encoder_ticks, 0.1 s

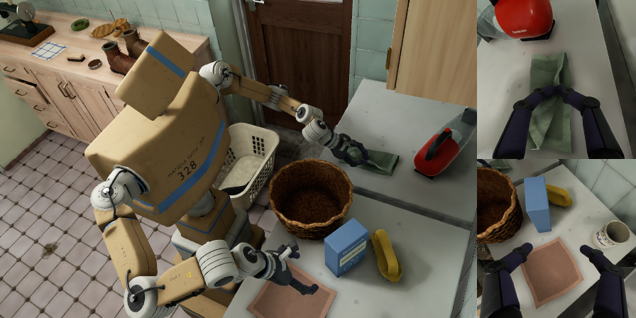R joints 80 38 -51 87 -83 -8 174, 529 -191 213, 40 47 -79, 77 -64 0, 78, tips 0 -48 146, 0 47 147. L joints 28 38 -31 103 -30 -74 147, 535 362 44, 69 26 -68, 1 -94 -35, 0, tips 0 6 147, 0 -9 148. Torso joints 522. Camera 727 -561 1139, -43 52 -74, 87 46 -18
2958,2476,1467,3043,1101,1960,4022,78,0,-48,146,0,47,147,2361,2476,1700,3215,1704,1210,3717,0,0,6,147,0,-9,148,522

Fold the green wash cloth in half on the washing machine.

2958,2476,1467,3044,1101,1960,4022,78,0,-47,146,0,47,147,2384,2482,1622,3207,1761,1209,3725,0,0,-18,133,0,25,127,522
